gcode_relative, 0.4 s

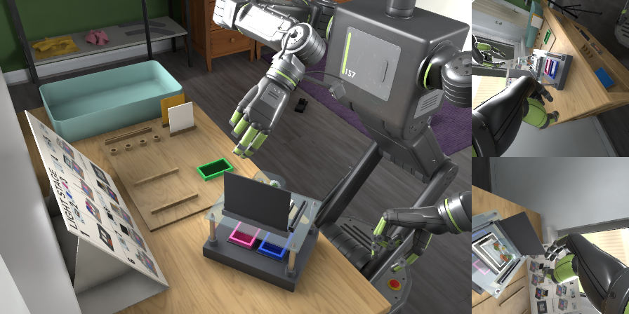R 532 69 1063, 33 -36 -87, 79 61 4, 19, tips 15 30 125, 24 64 126, 7 64 126, -10 42 63, -22 40 56. L 423 363 935, 52 4 -86, -8 100 0, 12, tips 15 -27 124, 15 -66 125, 7 -43 74, -10 -40 66, -21 -39 60. Base. Camera 948 610 1567, -47 -64 -62, -81 59 1

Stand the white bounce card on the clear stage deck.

T1 G91 G1 X-20.4 Y-85.8 Z-22.4 A0.1 B0.9 C8.8 S18.0
T1 M100 (thumb) 0.0 1.4 -0.1
T1 M100 (ring) 0.0 -0.8 1.5
T1 M100 (little) -0.1 -0.2 2.2
T2 G91 G1 X0.0 Y0.0 Z0.0 A0.0 B0.0 C0.0 S12.6
